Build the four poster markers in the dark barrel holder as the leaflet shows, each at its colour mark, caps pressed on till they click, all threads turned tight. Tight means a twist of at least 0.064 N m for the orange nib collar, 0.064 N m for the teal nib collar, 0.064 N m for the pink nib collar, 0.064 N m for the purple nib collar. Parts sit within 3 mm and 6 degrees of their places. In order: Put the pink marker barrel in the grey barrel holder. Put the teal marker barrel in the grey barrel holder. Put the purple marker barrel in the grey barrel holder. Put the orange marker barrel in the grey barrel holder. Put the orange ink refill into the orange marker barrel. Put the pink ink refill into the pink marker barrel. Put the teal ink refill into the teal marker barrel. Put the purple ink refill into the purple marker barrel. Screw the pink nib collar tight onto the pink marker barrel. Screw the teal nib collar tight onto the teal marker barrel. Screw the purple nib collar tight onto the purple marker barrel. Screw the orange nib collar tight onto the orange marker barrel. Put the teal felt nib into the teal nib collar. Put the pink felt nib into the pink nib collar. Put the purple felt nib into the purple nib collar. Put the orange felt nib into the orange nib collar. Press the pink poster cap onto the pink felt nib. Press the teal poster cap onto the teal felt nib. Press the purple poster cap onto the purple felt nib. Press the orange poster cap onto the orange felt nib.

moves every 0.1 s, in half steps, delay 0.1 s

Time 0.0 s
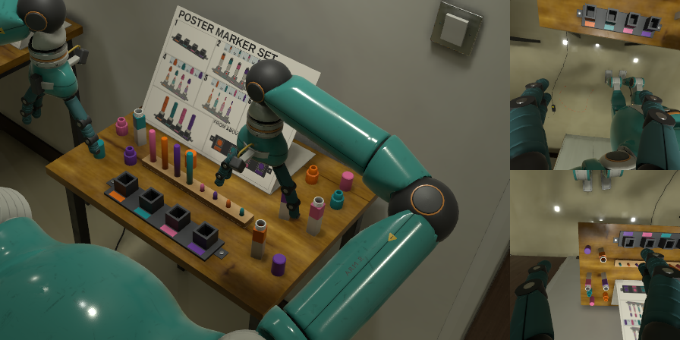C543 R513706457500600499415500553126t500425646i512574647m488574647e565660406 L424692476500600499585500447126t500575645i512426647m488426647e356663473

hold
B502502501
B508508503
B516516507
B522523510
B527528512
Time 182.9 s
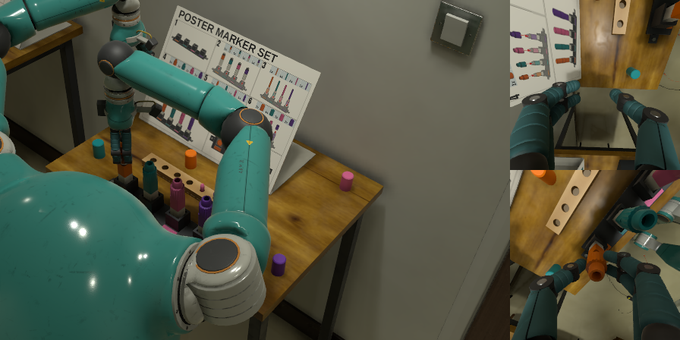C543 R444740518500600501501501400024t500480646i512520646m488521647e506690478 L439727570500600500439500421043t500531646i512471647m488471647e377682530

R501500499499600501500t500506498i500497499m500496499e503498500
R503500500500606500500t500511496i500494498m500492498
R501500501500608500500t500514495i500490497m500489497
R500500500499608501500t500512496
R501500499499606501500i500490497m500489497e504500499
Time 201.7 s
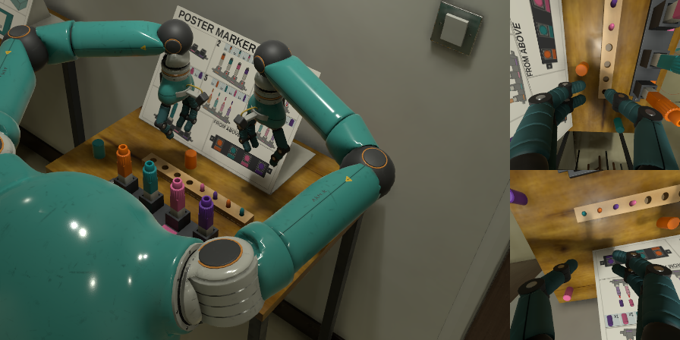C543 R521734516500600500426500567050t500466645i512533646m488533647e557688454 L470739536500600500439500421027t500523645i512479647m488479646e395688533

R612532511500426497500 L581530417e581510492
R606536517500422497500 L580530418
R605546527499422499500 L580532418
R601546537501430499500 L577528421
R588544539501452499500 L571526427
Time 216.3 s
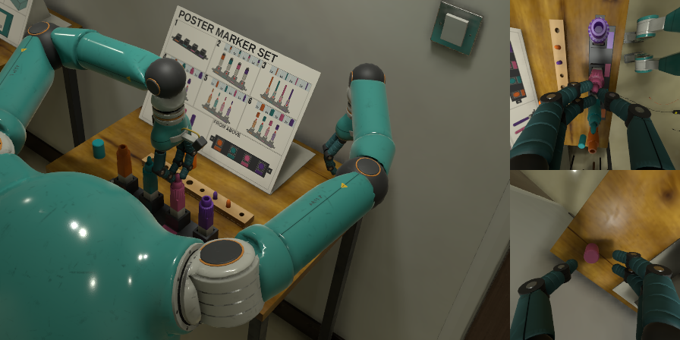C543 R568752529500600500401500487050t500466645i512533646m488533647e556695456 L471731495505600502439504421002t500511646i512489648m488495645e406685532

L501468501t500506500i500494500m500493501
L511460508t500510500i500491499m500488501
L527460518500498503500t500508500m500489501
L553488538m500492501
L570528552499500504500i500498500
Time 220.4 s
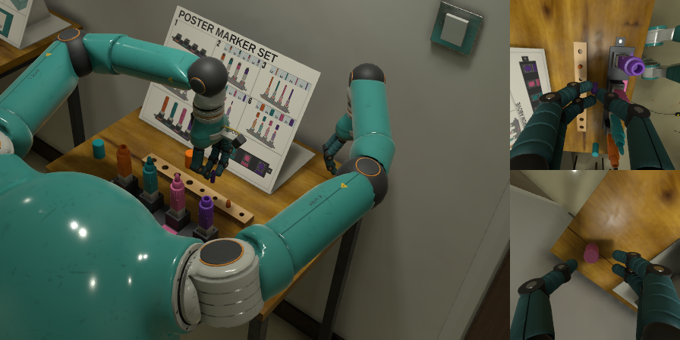C543 R568752529500600500401500487050t500466645i512533646m488533647e556695456 L489730497504600502439504421000t500509645i512489647m488495645e421685528

L489484442
L494500458
L497504477
L499504493
L500502500
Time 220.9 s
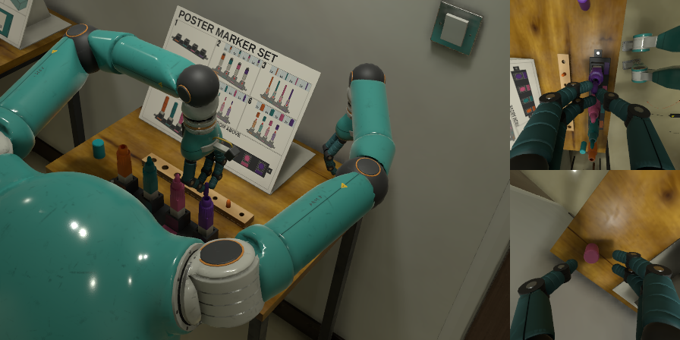C543 R568752529500600500401500487050t500466645i512533646m488533647e556695456 L487726483505600502439505421000t500509645i512489647m488495645e426681526

hold
hold
L503502500
L504506501
L501508501
L500510500
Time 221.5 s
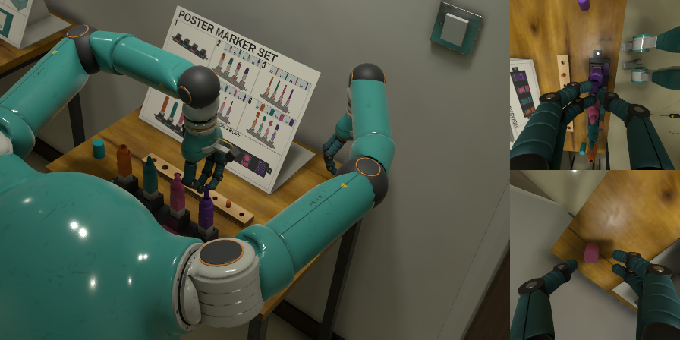C543 R568752529500600500401500487050t500466645i512533646m488533647e556695456 L487726483505600502439504421000t500509645i512489647m488495645e427682526

L500512500
hold
hold
Li500507497
hold
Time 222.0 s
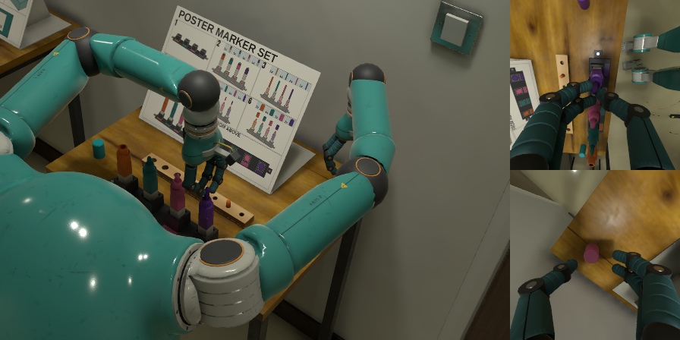C543 R568752529500600500401500487050t500466645i512533646m488533647e556695456 L487729483505600502439504421000t500509645i512489647m488495645e426683526

hold
L500504500
L500510500e496498501
L500512500
L500510500
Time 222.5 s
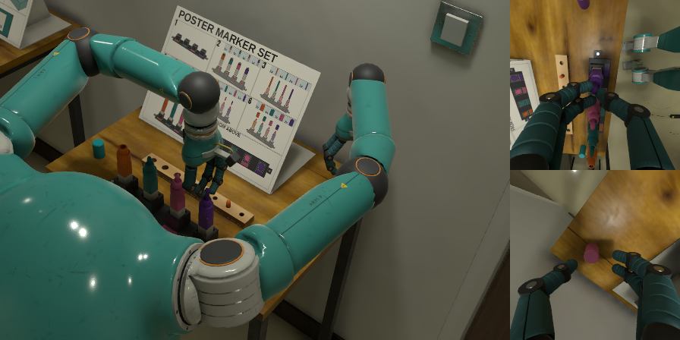C543 R568752529500600500401500487050t500466645i512533646m488533647e556695456 L487730483505600502439504421000t500509645i512489647m488495645e426683526

L500512500
L500508500
hold
hold
Lt500498499i500505498
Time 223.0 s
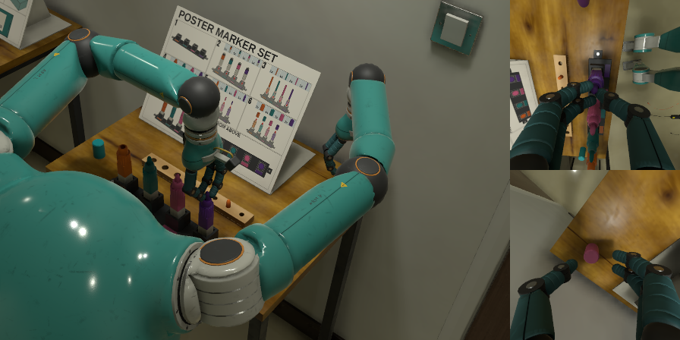C543 R568752529500600500401500487050t500466645i512533646m488533647e556695456 L487732483505600502439504421000t500509645i512489647m488495645e426684527

Lt500499500i500501500
L500498500t500501500i500499500m500499500
L500496500t500502500i500498500m500497500
L500484500t500503499i500497499m500496500
L501470501t500505500i500496500m500494501
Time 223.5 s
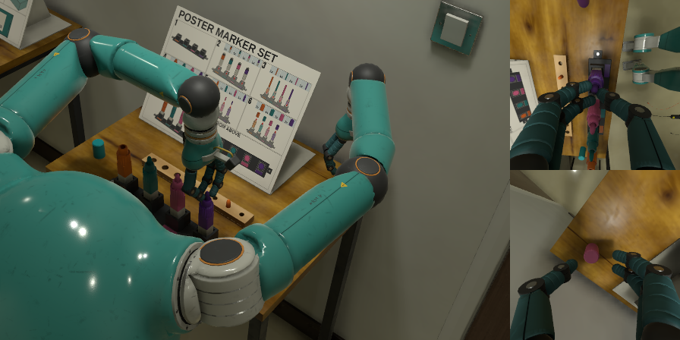C543 R568752529500600500401500487050t500466645i512533646m488533647e556695456 L487731483505600502439504421003t500511646i512487647m488494645e426684527

L506460511t500511500i500491500m500488501
L513460524m500488501
L529490551500500503500i500495500m500491501
L540528573499500504500m500495501
L540568570499502504500
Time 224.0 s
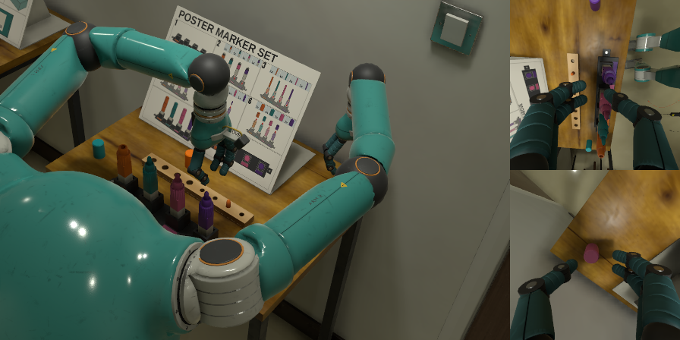C543 R568752529500600500401500487050t500466645i512533646m488533647e556695456 L492725491503600501439503421025t500522645i512479647m488481646e426680526

L532590553499502504500
L522594538500500503500
L514586528
L512566520
L510544515
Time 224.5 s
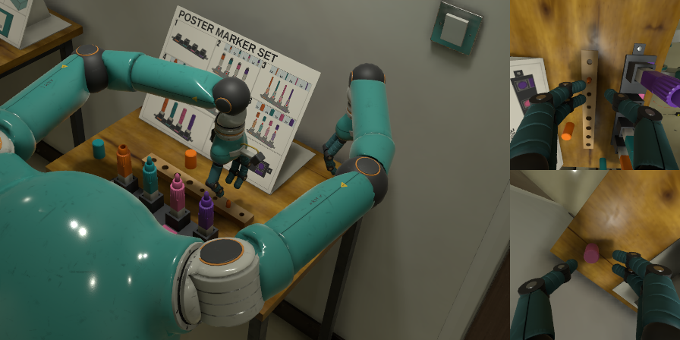C543 R568752529500600500401500487050t500466645i512533646m488533647e556695456 L498748503500600500439500421026t500522645i512479647m488479647e428693526

L504522510
L500508503500500500500
hold
hold
L497514506t500495500i500506500m500505500
L494528511
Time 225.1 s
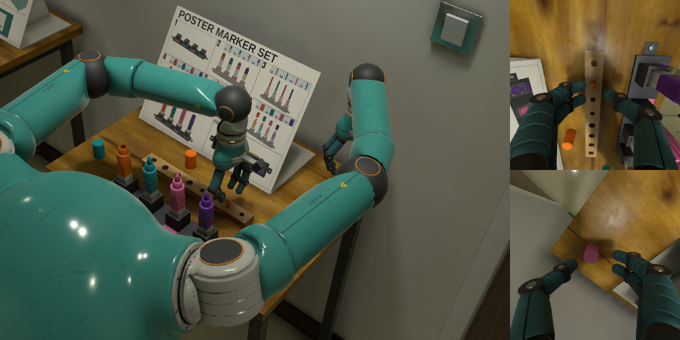C543 R568752529500600500401500487050t500466645i512533646m488533647e556695456 L499752505500600500439500421026t500522645i512479647m488479647e428696526

L494534511t500495500i500506500m500505500
L497532506t500495500i500506500m500505500
L500526500t500495500i500506500m500505500
L500516500t500495500i500506500m500505500
Lt500495500i500506500m500505500
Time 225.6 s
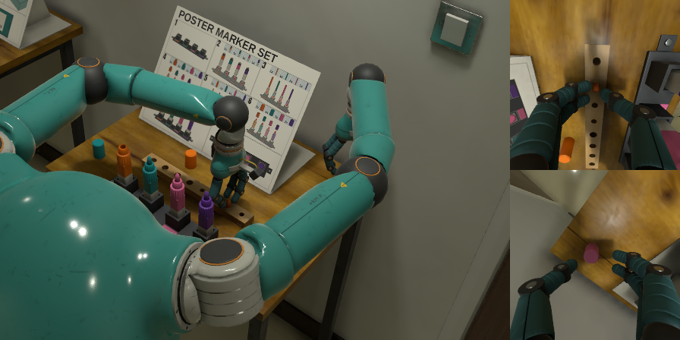C543 R568752529500600500401500487050t500466645i512533646m488533647e556695456 L498760507500600500439500421011t500515645i512487647m488486647e427700526

Lt500495500i500506500m500505500
Lt500501500i500501499m500505500
Lt500501500m500505500
L499504499t500496498i500505498m500502499
Lt500494498i500507498m500502498
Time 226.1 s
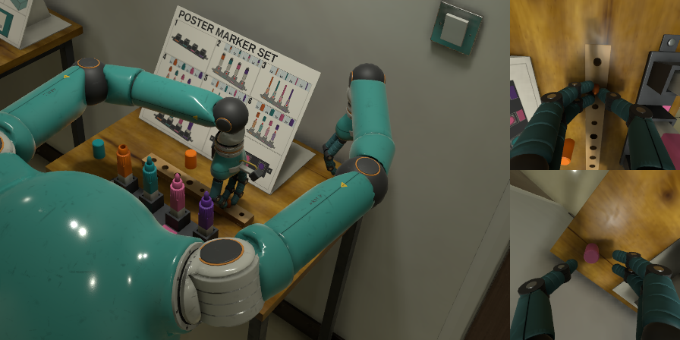C543 R568752529500600500401500487050t500466645i512533646m488533647e556695456 L498760507500600500439501421003t500512646i512490647m488493647e426701526

hold
Li500506498
hold
hold
L500484500
L497462500
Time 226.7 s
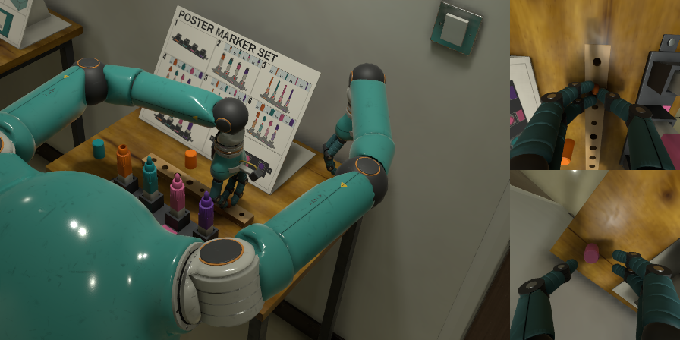C543 R568752529500600500401500487050t500466645i512533646m488533647e556695456 L498761507500600501439501421000t500511645i512491647m488496645e426701526

L482438504
L461424512
L432422521500500497500
R500500500 L408426525
L396432527
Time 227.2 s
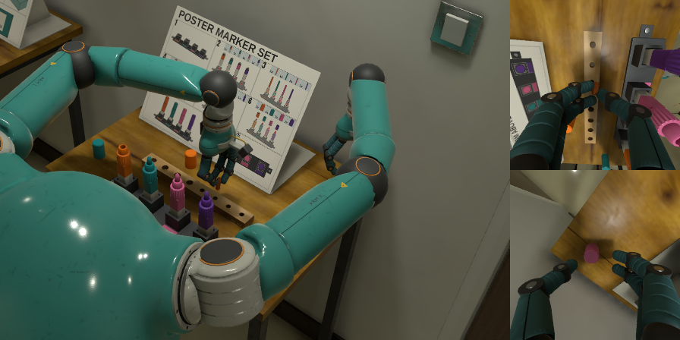C543 R568752529500600500401500487050t500466645i512533646m488533647e556695456 L490744509502600501439502421000t500510645i512491647m488495645e418692530

L390438527500500500500
L387444527500500497500e381464501
L387450524e377464491
L388464520500500500500
L397482514500500500500
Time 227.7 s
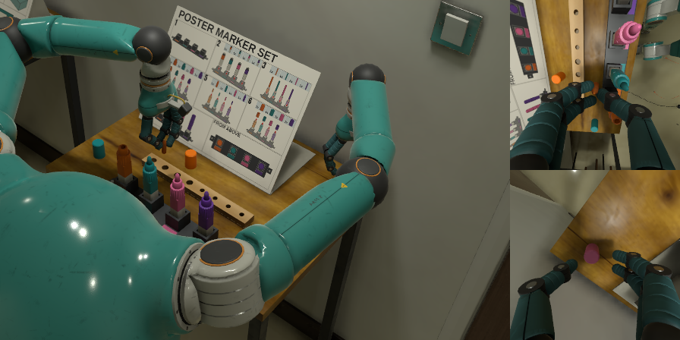C543 R568752529500600500401500487050t500466645i512533646m488533647e556695455 L459727517504600501439504421000t500510645i512491647m488495645e386682532

L421498509
L446508506
L475508503
L492504500
hold
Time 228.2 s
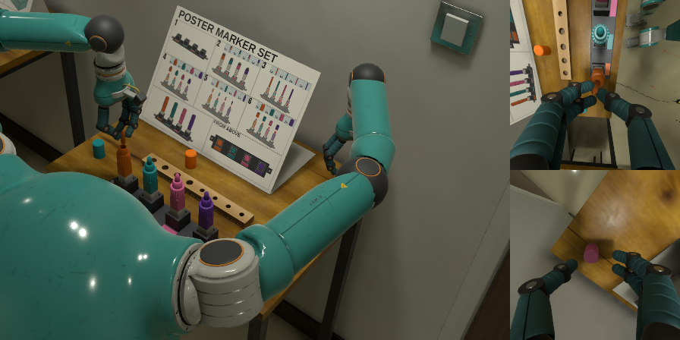C543 R568752529500600500401500487050t500466645i512533646m488533647e556695455 L441726519505600502439504421000t500510645i512491647m488495645e365680526

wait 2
L500502500
L500504500
L501506499
L501510499
L500512500
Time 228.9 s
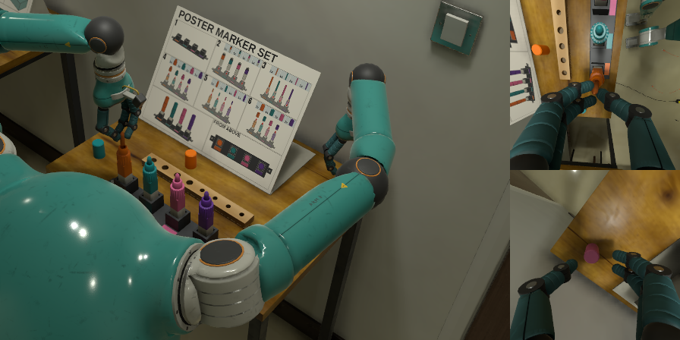C543 R568752529500600500401500487050t500466645i512533646m488533647e556695455 L440727519504600501439504421000t500510645i512491647m488495645e365681526

hold
L500502500
hold
hold
L500502500
L499506499
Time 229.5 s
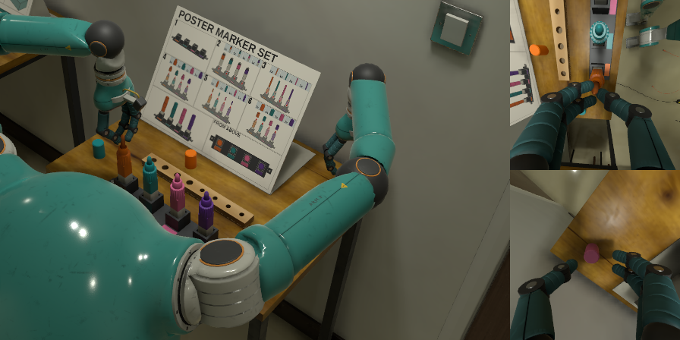C543 R568752529500600500401500487050t500466645i512533646m488533647e556695455 L441728518504600501439504421000t500510645i512491647m488495645e365681526

L499510499
L500512500
L500512500
L499510499
hold
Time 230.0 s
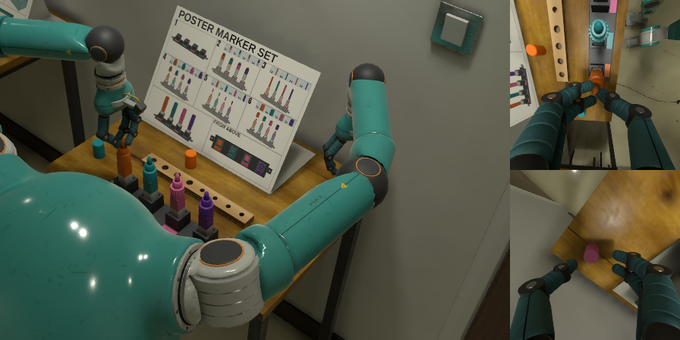C543 R568752529500600500401500487050t500466645i512533646m488533647e556695455 L440731518504600501439504421000t500510645i512491647m488495645e365682526

hold
R503496500504530499500 Lt500497499
R504494499507560496500e517490486 L501498501t500498499i500503499
R506494497508570497500 Lt500501500i500499500
R504498499510570498500 L500496500t500502500i500498500m500498500
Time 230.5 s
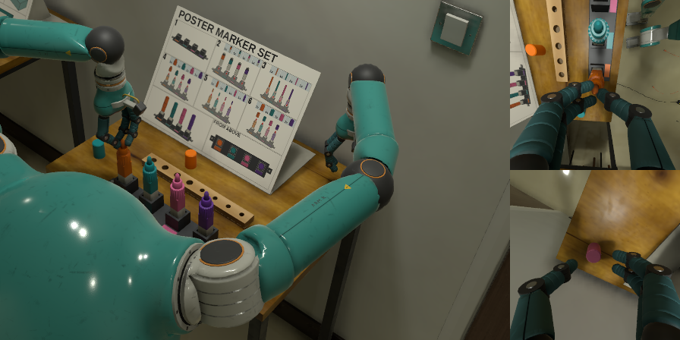C543 R569751529503600503401502516050t500466645i512533646m488533647e558695454 L440731518504600501439504421001t500511645i512490647m488495645e364682526

R504506501508568500500 L499482499t500503500i500497500m500496500
R504508501508562500500 L496462501500498500500t500504500i500496500m500495500
R503504500506538500500 L480446506499492501500t500509500i500490500m500488501
L461436509499486501500t500517500i500484499m500480501
L441436512497478503500t500518500i500482499m500478501e449462467
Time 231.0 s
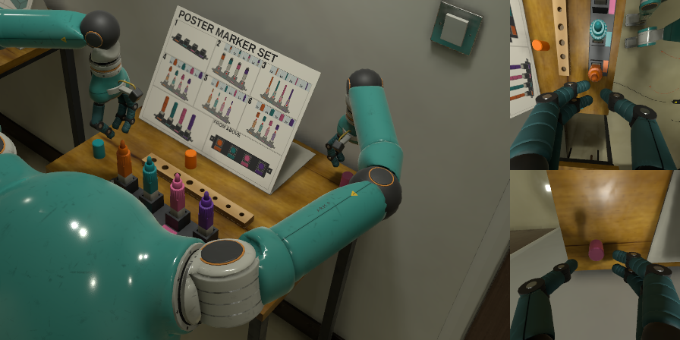C543 R570752529506599508421500561050t500466645i512533646m488533647e561696450 L437722519504600501442503418016t500518645i512483647m488487645e363679525

L428448514497474506500m500484501
L435462512497478506500
L453474510499484504500
L477488506m500498500
hold
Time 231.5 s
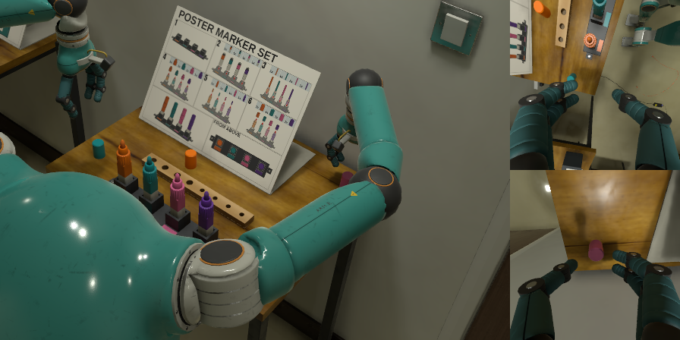C543 R570752529506600508421500561050t500466645i512533646m488533647e561696450 L422710522501600500459500409049t500534645i512467647m488468647e350672516

hold
R497516500t500504500i500496500m500495499 L500500500
R497532500501500501500t500505500i500495500m500494499
R497540500t500505500i500495500
R500536500t500505500i500495500m500495500
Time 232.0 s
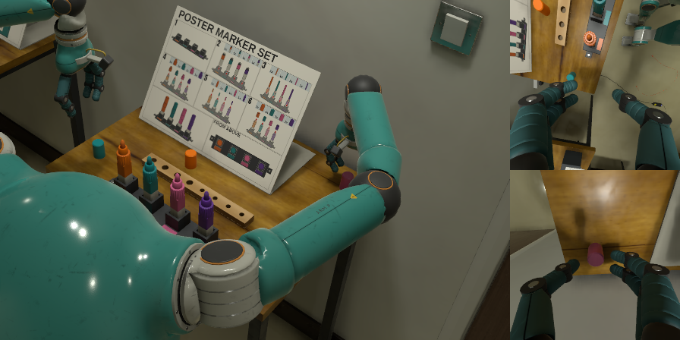C543 R570756529506600508421499561043t500469645i512530647m488529646e561698450 L421710522500600500458500409050t500534645i512467647m488467647e350672516

R500528500t500505500i500495500m500496500
R500516500t500505500i500495500m500496500
R500508500t500505500i500495500m500496500
Rt500505500i500495500m500496500
Rt500505500i500495500m500496500
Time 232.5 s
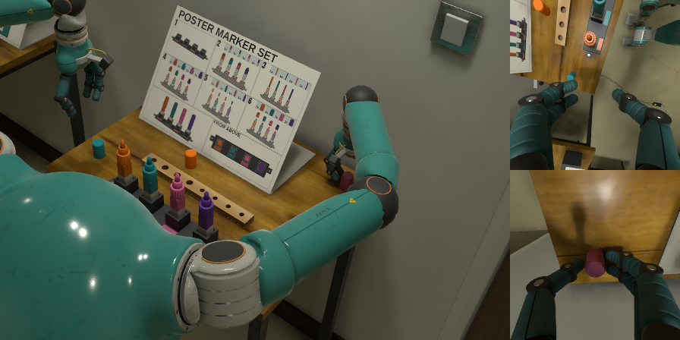C543 R569762529506599508421499561029t500477645i512523646m488523646e561701450 L421710522500600500458500409050t500534645i512467647m488467647e350672516

Rt500505500i500495500m500496500
Rt500505500i500495500m500496500
Rt500499500i500495500m500501500
Rt500504498i500497499m500497499
Rt500515494i500490496m500489496
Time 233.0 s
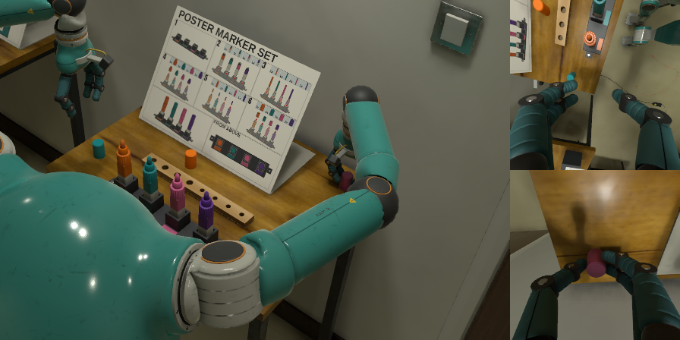C543 R569762529506599508421499561022t500480646i512517647m488521647e561701450 L421710522500600500458500409050t500534645i512467647m488467647e350672516

Rt500521491i500487494m500485495
Rt500519492
R500496500i500487495m500485495
R493476496
R481452487t500518492m500484495
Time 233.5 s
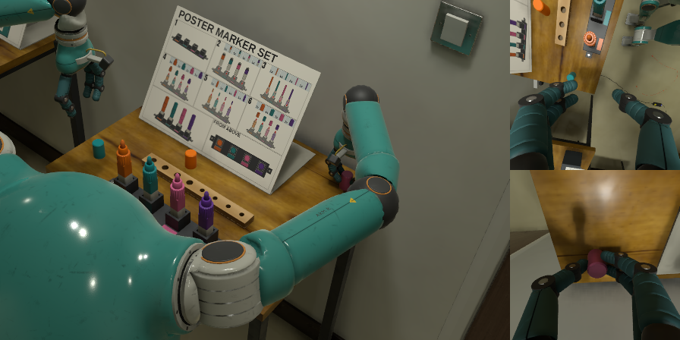C543 R569761528506600508421499561018t500483645i512516646m488520646e561701450 L421710522500600500458500409050t500534645i512467647m488467647e350672516

R454442469t500519492i500486495e525468471
R426442453m500484494
R410444446t500521491i500485494m500482494
R405448449t500523489i500483493m500480492
R403450450500500503500t500524488i500482492m500479492
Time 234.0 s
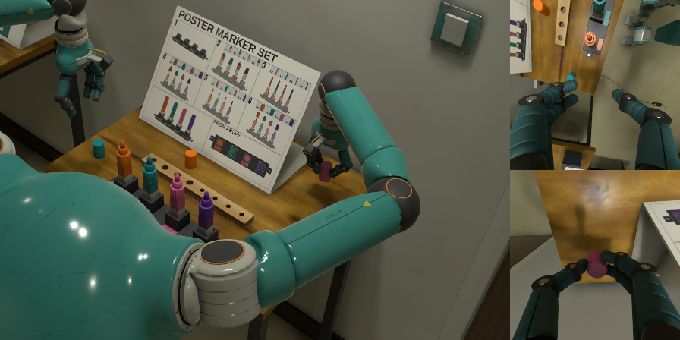C543 R552745518506599509421499561018t500483645i512516646m488520646e567694442 L421710522500600500458500409050t500534645i512467647m488467647e350672516

R402450452
R398450456e493474510 L500500500
R395452459e486472520
R393452460
R394454463500500503500
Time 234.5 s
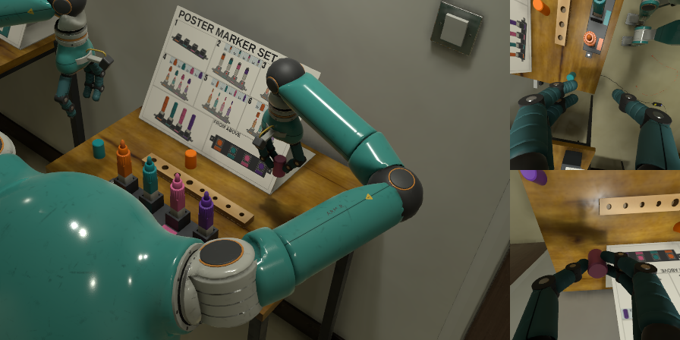C543 R524732506505599509421498561017t500484644i512516646m488519646e567688442 L421710522500600500458500409050t500534645i512467647m488467647e350672516

R392456467e465468541
R392460470e457448542 Le499498499
R391466472e448456547
R392472473e443470550
R398486473e441482549
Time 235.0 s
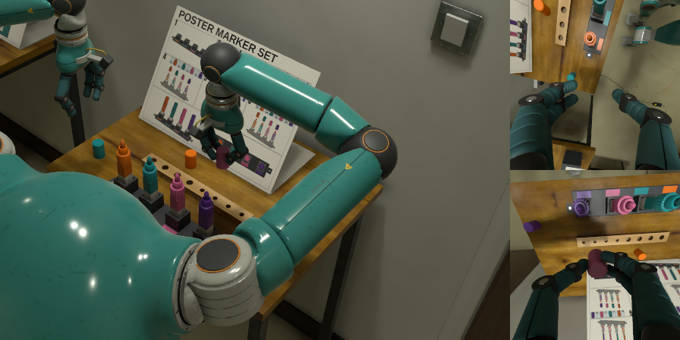C543 R494721497505599510421498561017t500484644i512516646m488519646e556677454 L421710522500600500458500409050t500534645i512467647m488467647e350672516

R408494477e444488543
R428506480e455494532
R452512484
R477506492
R494502497
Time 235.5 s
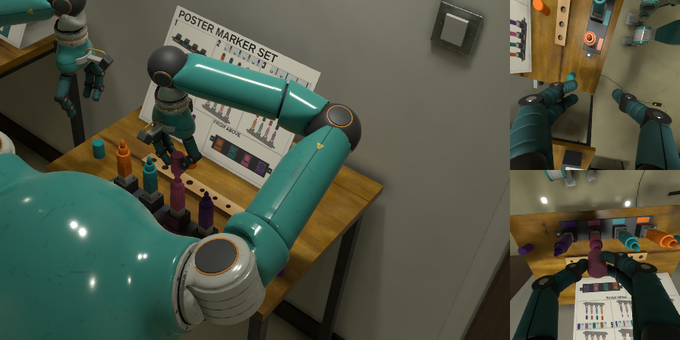C543 R474721492505599510421498561017t500484644i512516646m488519646e542674464 L421710522500600500458500409050t500534645i512467647m488467647e350671516

R500500500500500503500
hold
hold
R501504501501498501500
R504508504504498501500
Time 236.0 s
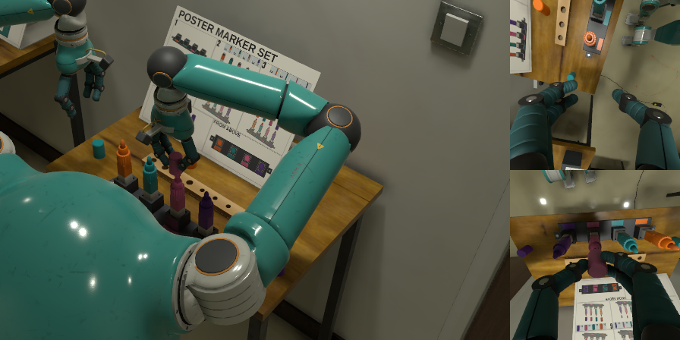C543 R474721492503599510421497561017t500484644i512516646m488519646e542675465 L421710522500600500458500409050t500534645i512467647m488467647e350671515

R503510503
R500510503
R499512501
R500512500
R500512500
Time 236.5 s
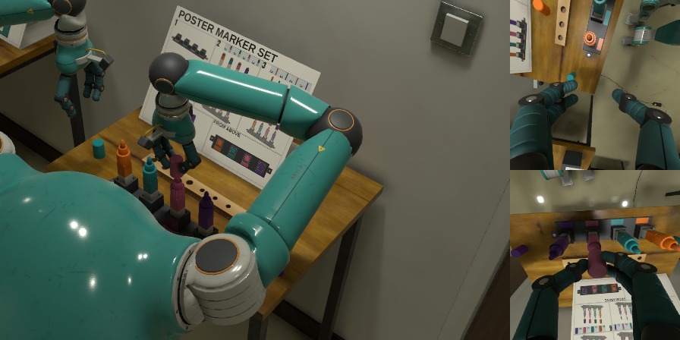C543 R474724492503599511420495560017t500484644i512516646m488519646e543676464 L421710522500600500458500409050t500534645i512467647m488467647e350671515

R500510500t500523489m500478491
R500510500
R500512500
R500512500
R500512500
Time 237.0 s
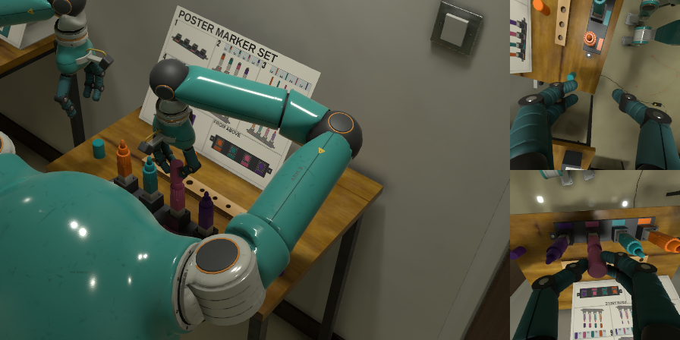C543 R474727492503599512420495560017t500484645i512516646m488519646e543678465 L421710522500600500458500409050t500534645i512467647m488467647e350671515

R500512500
R500510500
R500510500
R500512500
R500512500
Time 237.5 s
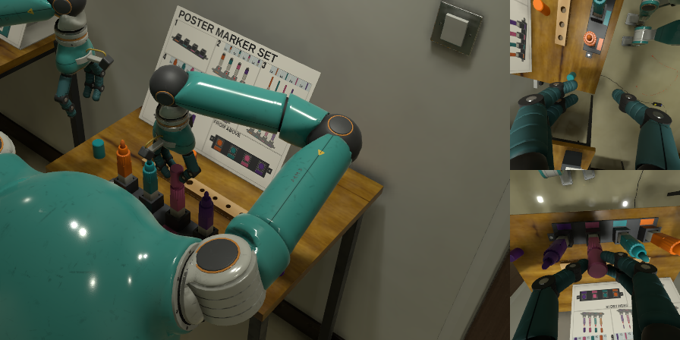C543 R474730492503599511420495560017t500484645i512516646m488519646e543680465 L421710522500600500458500409050t500534645i512467647m488467647e350671515

R500510500
R500510500
R500512500
R500516500
R500518500
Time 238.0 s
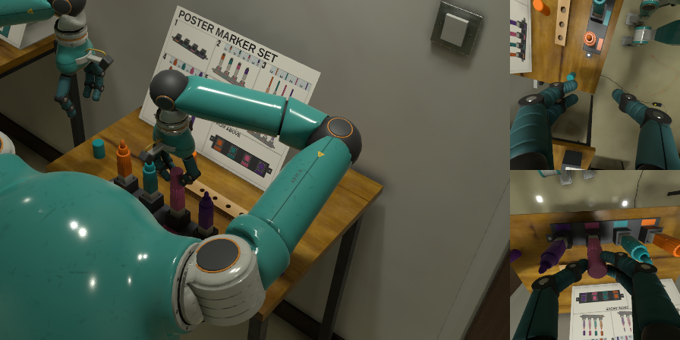C543 R474732492503599512420495560017t500483644i512516646m488519646e543682465 L421710522500600500458500409050t500534645i512467647m488467647e350671515

R500500500500500500500
hold
hold
R500502500
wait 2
R500502500499502501500t500519491i500485494m500481492 L500528517500482500500
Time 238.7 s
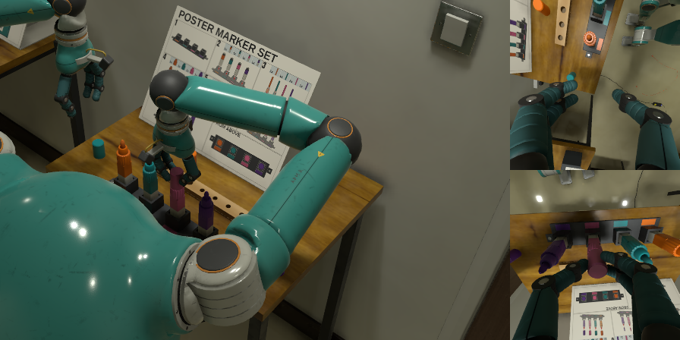C543 R474732492503599512420495560017t500484644i512516645m488519646e543682465 L421710522500600500458500409050t500534645i512467647m488467647e350671515

R500500500t500508497i500494498m500492497 L503556534500460500500
Rt500499500i500501500m500501500 L505574544500436500500
Rt500499500i500502500m500502500 L505580547500420500500
R500498500t500498500i500503500m500503500 L505586549500414500500
R500494500t500497500i500504500m500503500 L503590551501414499500
